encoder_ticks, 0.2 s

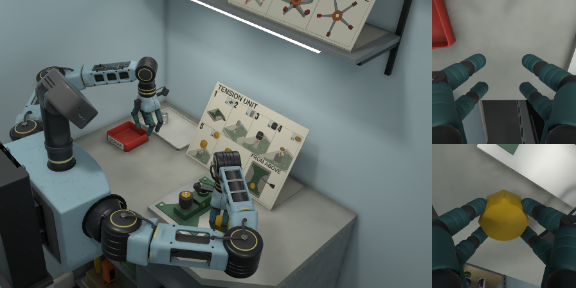R joints 84 52 -82 112 -92 94 -155, 442 -187 874, 0 1 -100, 82 57 0, 33, tips 19 -25 130, 19 25 130, -19 26 130, -19 -26 130. L joints 99 54 -85 97 97 -101 136, 489 258 956, 0 0 -100, 5 -100 0, 38, tips 19 27 131, 19 -27 131, -19 -27 131, -19 27 131. Torso joints 598. Base. Camera -365 -979 1954, 57 59 -58, 75 -66 6
3008,2639,1116,3320,1002,3121,284,33,19,-25,130,19,25,130,-19,26,130,-19,-26,130,3170,2665,1080,3148,3146,898,3599,38,19,27,131,19,-27,131,-19,-27,131,-19,27,131,598,0,0,2048

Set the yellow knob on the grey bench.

2966,2665,1091,3318,957,3078,284,19,18,0,120,21,-14,109,-17,-14,109,-17,15,108,3170,2665,1079,3147,3146,898,3599,38,19,27,131,19,-27,132,-19,-27,132,-19,27,132,598,0,0,2048
